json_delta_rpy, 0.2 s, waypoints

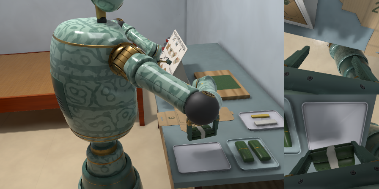R 300 -341 892, -1 -1 -100, -97 23 1, 97. L 381 151 885, -1 -2 -100, -42 -91 2, 110. Base. Camera -337 -1071 1575, 41 79 -46, 87 -49 -6

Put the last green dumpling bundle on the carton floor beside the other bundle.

{"right": {"position": {"x": 18.8, "y": 39.9, "z": 9.9}, "rotation": {"roll": 0.3, "pitch": -0.1, "yaw": 12.5}, "grip": 0.86}, "left": {"position": {"x": 0.1, "y": 0.1, "z": -0.1}}, "base": {"forward": -0.1, "left": 0.0, "turn_left": 0.0}}
